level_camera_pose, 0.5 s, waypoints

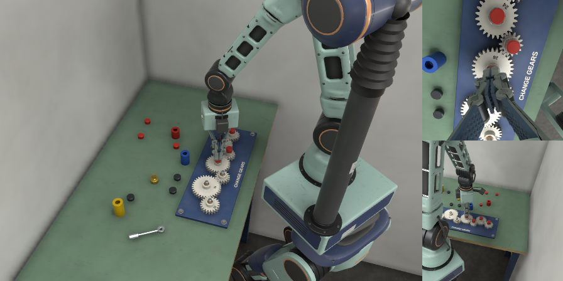R 36 923 890, 0 100 0, 99 0 15, 0. Camera 992, 1 70 71, 100 -2 0
R509731472500600500599500515000

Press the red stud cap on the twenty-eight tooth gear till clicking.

R509728473500600500599500516026
